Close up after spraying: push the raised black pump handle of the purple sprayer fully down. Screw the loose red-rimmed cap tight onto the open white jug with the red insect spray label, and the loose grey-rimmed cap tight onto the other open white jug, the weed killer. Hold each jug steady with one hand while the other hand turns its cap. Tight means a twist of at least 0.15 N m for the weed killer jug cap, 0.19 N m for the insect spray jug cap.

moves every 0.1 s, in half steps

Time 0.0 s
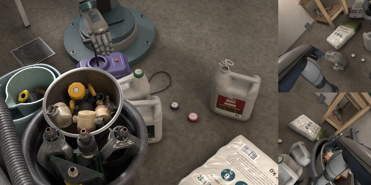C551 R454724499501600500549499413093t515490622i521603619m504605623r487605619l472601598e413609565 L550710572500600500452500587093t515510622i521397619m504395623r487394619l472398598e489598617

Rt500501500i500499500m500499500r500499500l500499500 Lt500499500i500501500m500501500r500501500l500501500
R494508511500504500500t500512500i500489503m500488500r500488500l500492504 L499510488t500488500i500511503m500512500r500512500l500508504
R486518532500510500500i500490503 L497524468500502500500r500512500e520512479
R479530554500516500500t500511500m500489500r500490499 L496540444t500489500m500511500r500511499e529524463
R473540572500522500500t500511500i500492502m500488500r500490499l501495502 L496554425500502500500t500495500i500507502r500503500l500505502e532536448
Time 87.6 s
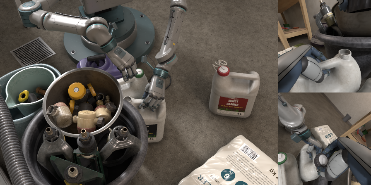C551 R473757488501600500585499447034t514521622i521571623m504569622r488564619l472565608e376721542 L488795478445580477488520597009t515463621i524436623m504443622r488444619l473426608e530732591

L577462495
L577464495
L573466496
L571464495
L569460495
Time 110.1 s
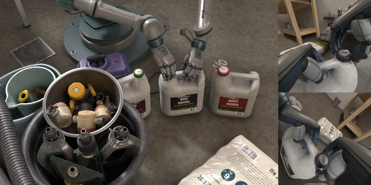C551 R514782512500600500566500425056t515512622i521583623m504583623r488583620l472585606e417708548 L529792514445580476487520597009t510463621i517436623m504444622r488446618l473427608e559731630

R498496502502410498500e437570456
R500496502502420498500
R497496497502452498500
R498496498500484498500
hold
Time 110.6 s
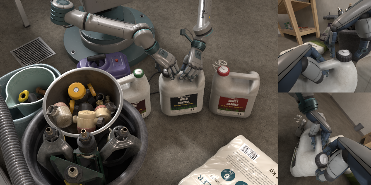C551 R514782512500600500592500462056t515512622i521583623m504583623r488583620l472585606e408720542 L529792514445580476487520597009t511463621i517436623m504444622r488446618l473427608e559731630

hold
R500494502500500500500t500505500i500495500m500493499r500495500l500495501
R503492503t500511500i500489500m500487499r500489500l500489502
R503492503m500487500r500488500l500490502
Rt500507500i500491500m500493500l500491501
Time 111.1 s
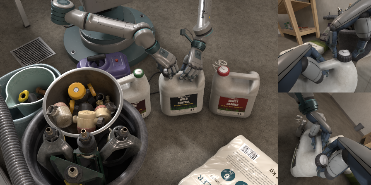C551 R514782512500600500592500462038t515520622i521574623m504572623r488572620l472574608e408720542 L529792514445580476487520597009t510463621i517436623m504444622r488446618l473427608e559731630

Rt500494500i500498500m501500500r500494499l500494500
Rt501506498i500493499m501498499
R498496502t502519495i500487498m500494498
Rt503526492i500483496m500492497r500499500
Rt502520495i499485497
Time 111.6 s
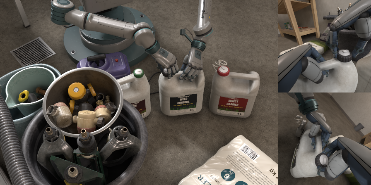C551 R514782512500600500592500462035t515522621i522572623m504572623r488568619l472569608e408720542 L529792514445580476488520597009t510464621i517436623m504444622r488446618l473427608e559731630

R500496502500504500500t501518496i499483497m500490498r500495500l500495500
R500496500500522500500e507486505
R500496500498544500500t502518495
R498496498498552500500t504521494m501492498e522458518
R498494498498554500500t507525492i499483496m501491497
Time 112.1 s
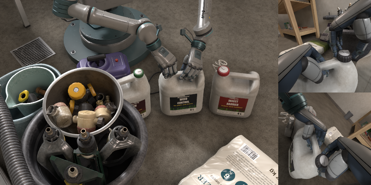C551 R515782513500600501576500436035t511520622i522570623m504570623r488563619l472565608e411714544 L529792514445580477488520597009t510463621i517436623m504444622r488446618l473426608e559731630

R497494497498554500500t508527491i498482496m501490497
R500494498498552500500t509529490i498481495e538474522
R497494497498554500500
R497496497498550500500t511529490
R500494498498532498500t513529490
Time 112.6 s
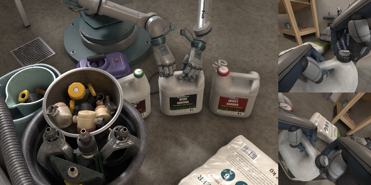C551 R515782512500600500542500409033t506521621i524568623m505570623r488563619l472564608e421707550 L529791514445580477488520597009t510463621i518436623m504444622r488445618l473426608e559731630

R498494498500514498500t517529491
R498494498500506500500t519529491
Rt520528491
hold
R500496500500500500500t521528491i496484496m499491497
